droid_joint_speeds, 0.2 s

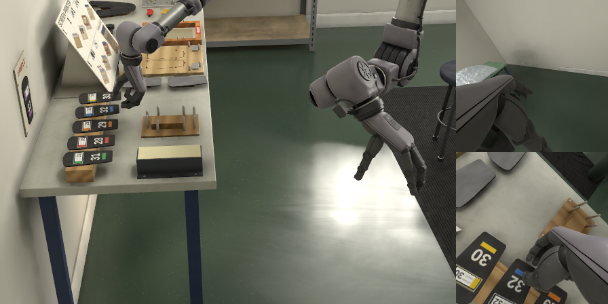R joints -15 39 79 38 -63 -142, 294 -608 70, 48 -47 -74, -54 51 -67, 20, tips 15 29 124, 22 65 126, 5 64 125, -11 40 66, -27 37 60. L joints 11 -2 94 -43 -98 96, 463 377 257, 19 7 -98, 18 -98 -4, 96, tips 15 12 123, 26 -105 124, 5 -106 125, -16 -106 122, -40 -102 103. Torso joints 666. Base. Camera 1572 876 1040, -66 -54 -52, -63 78 -1

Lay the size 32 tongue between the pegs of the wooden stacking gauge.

[0.08, -0.08, -0.15, -0.05, 0.04, -0.09, 0.78, 0.000, 0.000, 0.000, 0.000, 0.000, 0.000, 0.000, 0.000, 0.000, 0.000, 0.000, 0.000, 0.000, 0.000, 0.000, 0.00, 0.00, 0.00, 0.00, 0.00, 0.00, 0.00, 0.000, 0.000, 0.000, 0.000, 0.000, 0.000, 0.000, 0.000, 0.000, 0.000, 0.000, 0.000, 0.000, 0.000, 0.000, 0.000, 0.000, 0.000, 0.00]
